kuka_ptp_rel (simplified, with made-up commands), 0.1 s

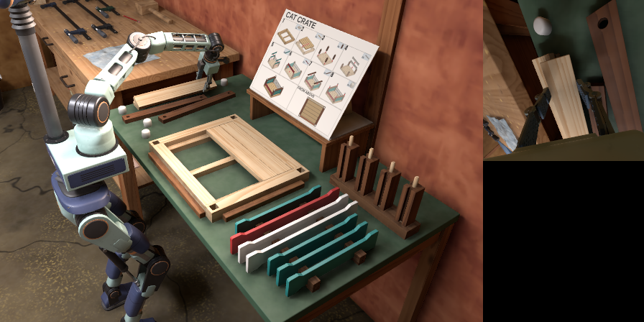R joints 137 -72 119 55 89 82 -9, 655 355 69, 1 50 -86, -2 -86 -50, 63. Torso joints 364. Base. Camera -249 -1382 1001, 44 68 -58, 84 -54 0

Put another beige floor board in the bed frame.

PTP_REL {A1 -1.67, A2 -0.07, A3 -1.60, A4 -0.84, A5 -2.19, A6 0.23, A7 2.59}
GRIP(53.0)
